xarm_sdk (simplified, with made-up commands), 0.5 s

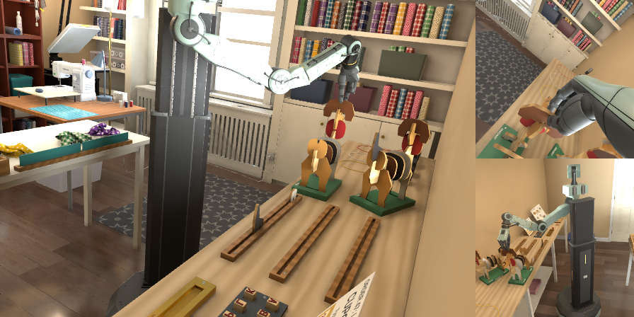R -112 722 404, 6 -2 -100, -80 59 -6, 3, tips 19 44 148, 31 66 150, 8 66 150, -13 51 67. Base. Camera 1537 -10 632, -94 16 -31, 13 99 11
arm.set_servo_cartesian([-111.9, 722.0, 404.0, -176.4, 1.2, -126.3])
arm.set_gripper_position(24)
arm.move_thumb(19.2, 43.8, 148.1)
arm.move_index(30.9, 66.2, 149.5)
arm.move_middle(7.5, 66.0, 149.7)
arm.move_ring(-13.4, 51.2, 67.2)
base.move(0.0, 0.0, 0.0)

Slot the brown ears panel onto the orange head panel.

arm.set_servo_cartesian([-110.7, 721.5, 396.8, -176.4, 1.3, -126.4])
arm.set_gripper_position(0)
arm.move_thumb(21.4, 66.8, 139.2)
arm.move_index(28.7, 56.2, 145.8)
arm.move_middle(6.8, 54.0, 143.7)
arm.move_ring(-13.4, 51.2, 67.1)
base.move(0.1, 0.0, 0.0)
